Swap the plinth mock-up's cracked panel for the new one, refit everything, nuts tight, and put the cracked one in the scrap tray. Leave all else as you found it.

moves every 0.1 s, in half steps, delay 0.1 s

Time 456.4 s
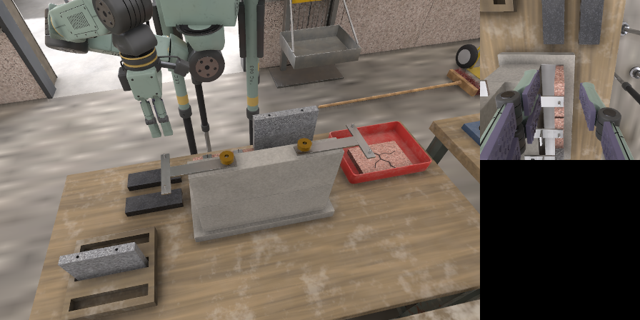C548 R452605372500600500482500598039e392577431

R395506472e492500540
R400510460498500501503e492512515
R416524440
R435536421
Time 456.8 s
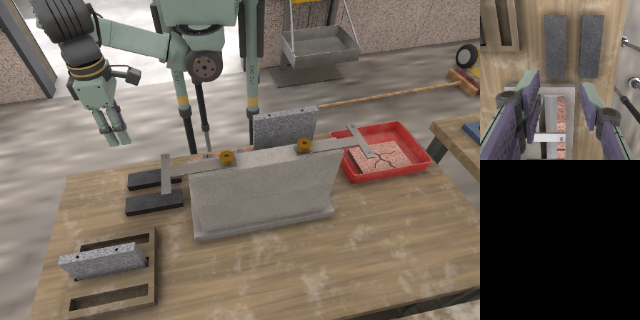C548 R430605366501600500482500598039e390577440

R465546408
R484552397
R496554398
R501556395
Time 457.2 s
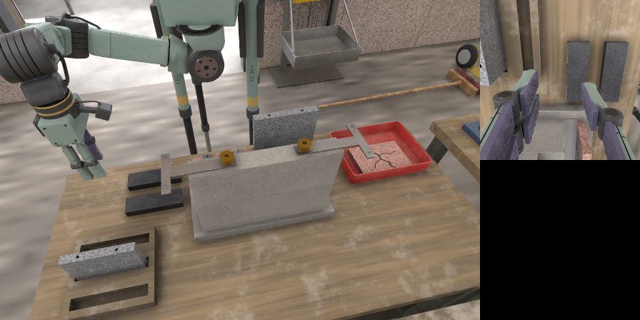C548 R420614349501600500482500598042e390582429

R503556399
R505556398
R504554405
R503554417
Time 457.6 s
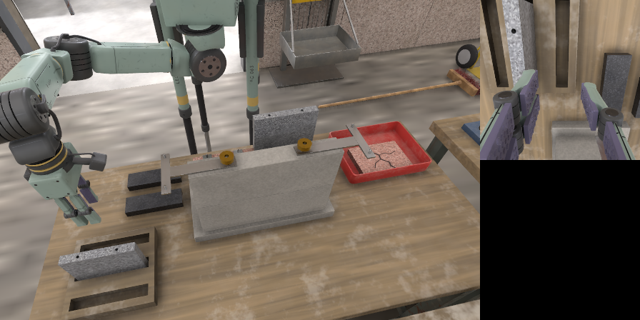C548 R420626328501600500482500598042e396587412

R505558441
R505554468
R506536486498498501500
hold
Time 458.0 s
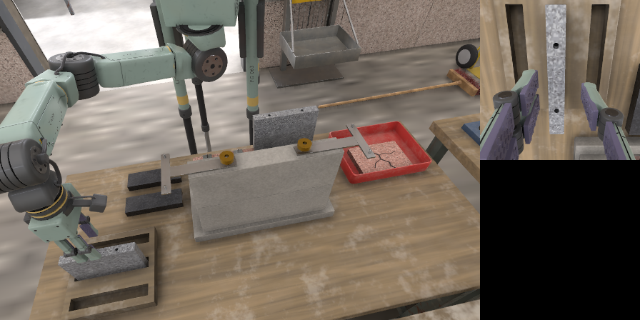C548 R420637316501600500482500598042e400593403

hold
hold
hold
hold
R500518500
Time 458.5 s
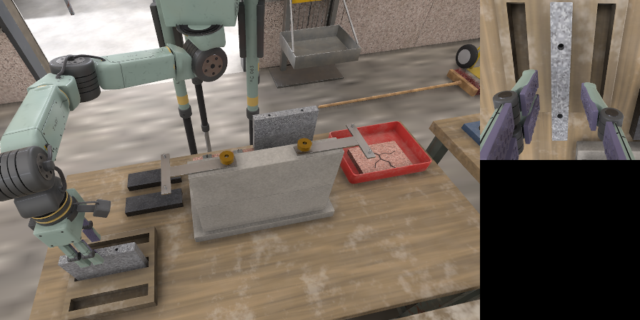C548 R420639315500600500481500598042e400594402

R500538500
R500550500
R500550500
R500544500500502500500
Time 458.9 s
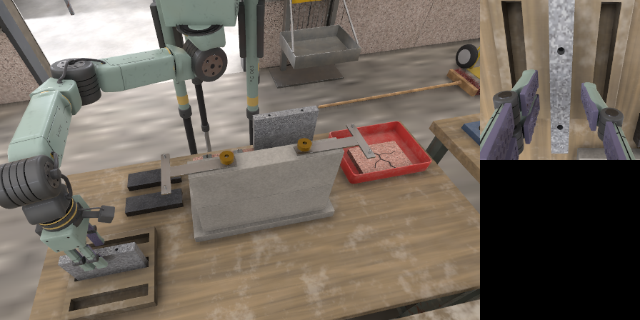C548 R420645315500600500481500598042e400597402

R500538500
R500522500500500500500
hold
hold
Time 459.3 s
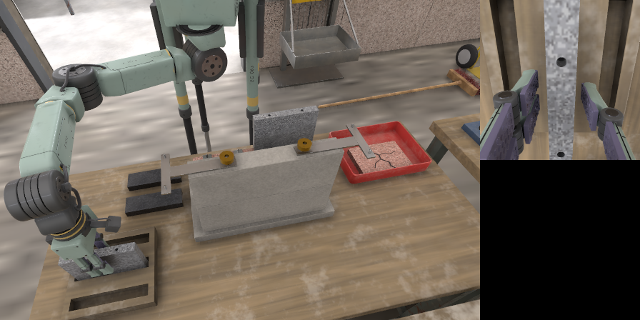C548 R420652315500600500482500598042e399600403

R500498500500500500460
R500500500500500500460
R500500500500500500460
R500500500500500500461
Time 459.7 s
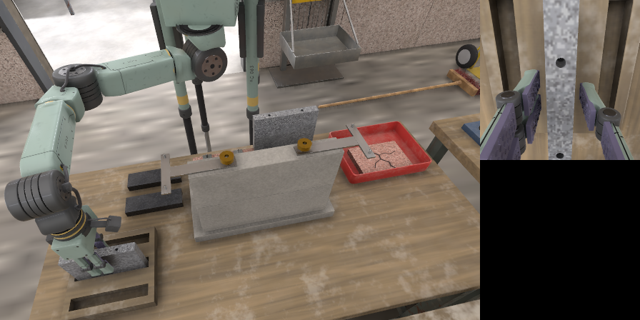C548 R420652315500600500481500598035e399600403

hold
hold
hold
hold
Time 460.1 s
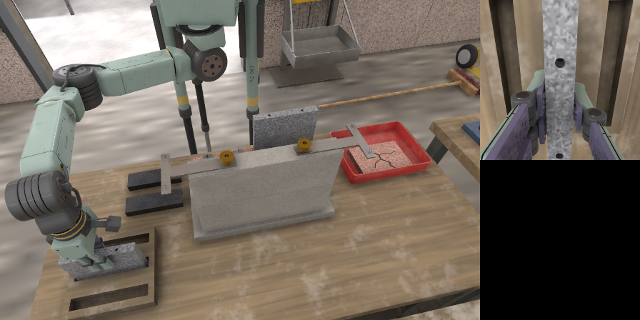C548 R420652315500600500481500598020e399600403

hold
hold
R500476500
R500448500
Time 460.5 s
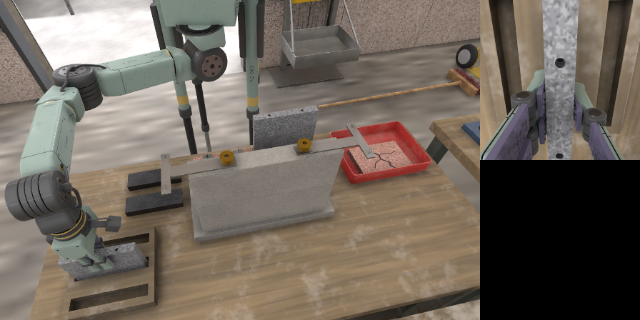C548 R420652315500600500481500598020e399600403

R502410499
R500384500
R500376500
R500382504
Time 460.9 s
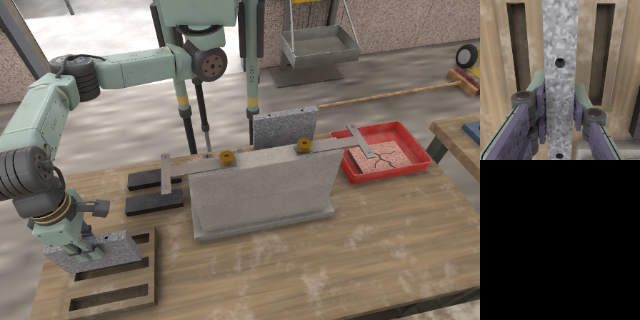C548 R420635315500600500481500598020e401593402

R503402519
R500424538
R500450568
R501468592
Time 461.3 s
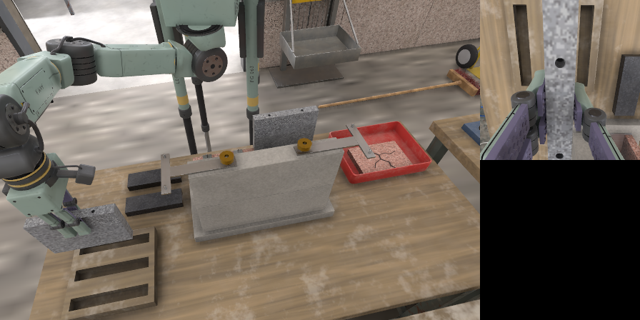C548 R420617320500600500481500598020e403583404

R502476610
R502476614
R505476615
R509476615
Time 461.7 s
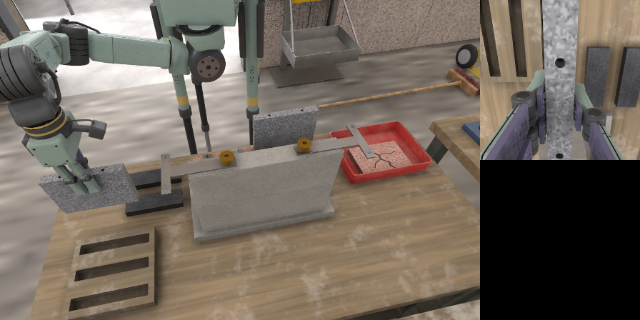C548 R420613343500600499481501598020e394581422

R528478608
R549482601
R577486581
R599488558
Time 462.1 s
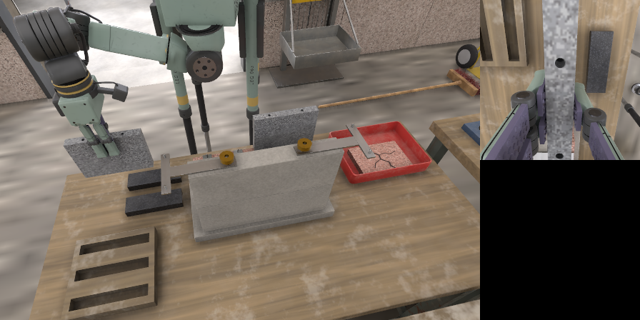C548 R427610364500600499481501598020e389580439

R612492536
R617496524
R617496520
R617496520e531458456
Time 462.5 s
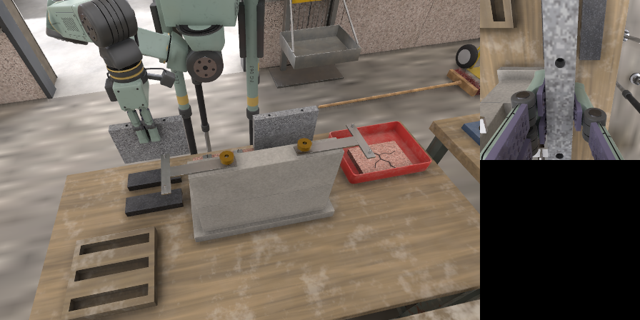C548 R450609372499600500481500598020e391575437

R619494520e533470439
R615494521e532488424
R607496518e532506411
R592500515e533504421
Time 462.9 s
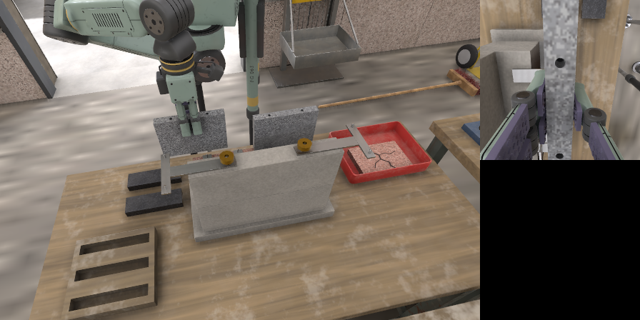C548 R473609376499600500481500598020e398569425

R569510511e529500444
R548520509e519508458
R525514505e507512474
hold
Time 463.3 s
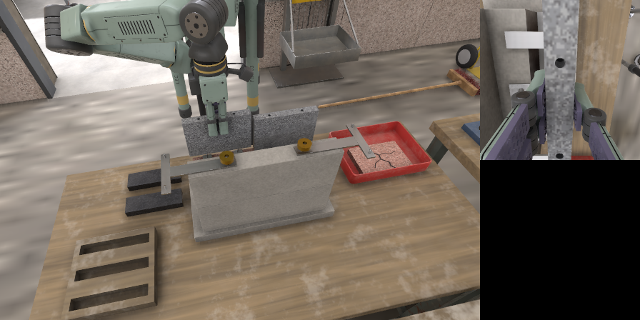C548 R486613379500600500481500598020e404570412

hold
hold
R500504500
R500512500
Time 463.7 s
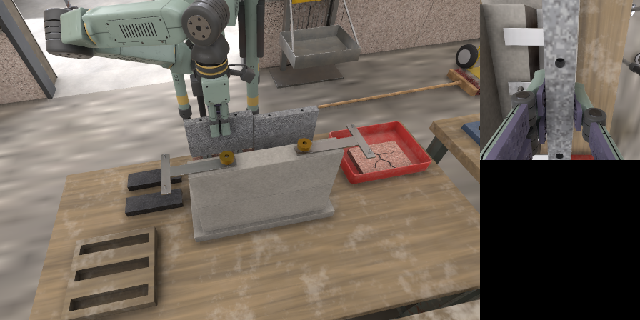C548 R486613379500600500481500598020e404571411

R500518500
R500516500
R501508502
hold
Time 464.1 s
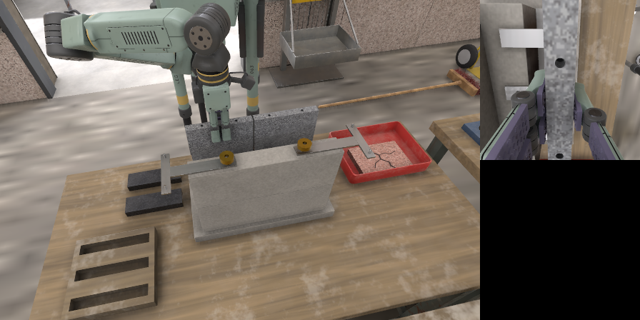C548 R487618379500600500481500598020e403573411

R500498500
hold
R500504500500500500519
hold
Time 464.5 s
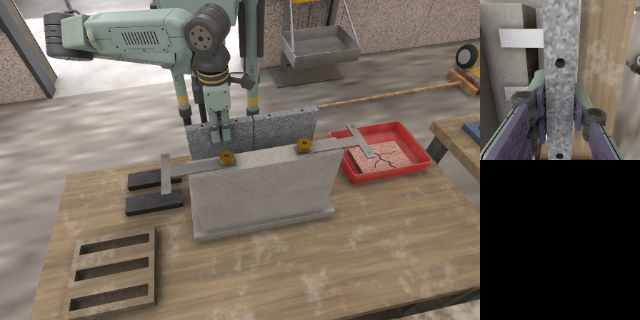C548 R487618379500600500481500598020e403573410

R498502501
hold
hold
hold
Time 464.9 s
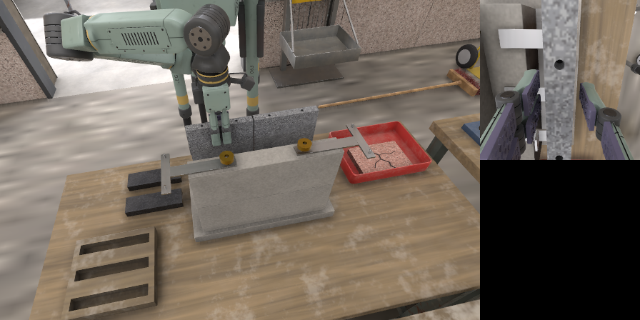C548 R486618379500600500482500598039e403573411

R500496500
R500470500
R500442500
R500432496
R496438488500500500503
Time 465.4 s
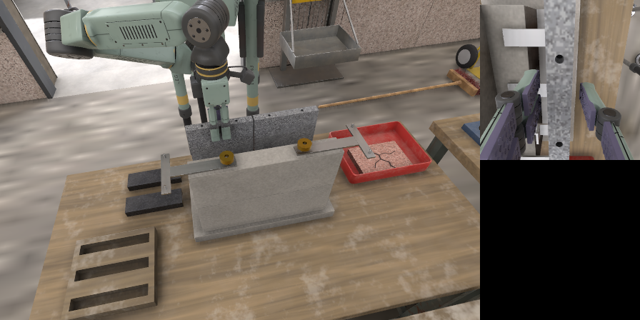C548 R486612379500600500481500598039e404571411

R485458467
R475478445
R464488419
R459490406
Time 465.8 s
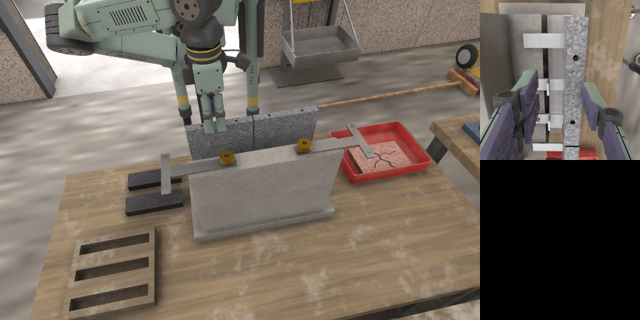C548 R484603372500600500481500598042e406569410

R455488397
R455490397
R462492411e519500476
R471494436
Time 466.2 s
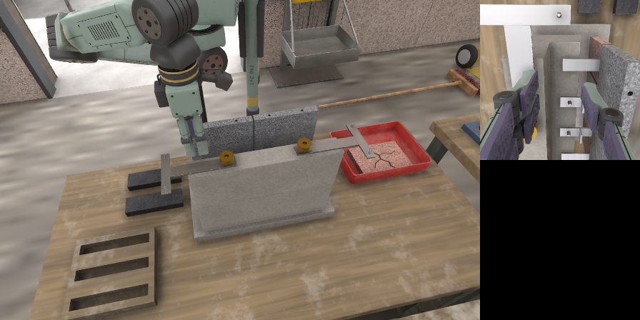C548 R475601352501600500482500598042e408572404

R483494464
hold
hold
hold
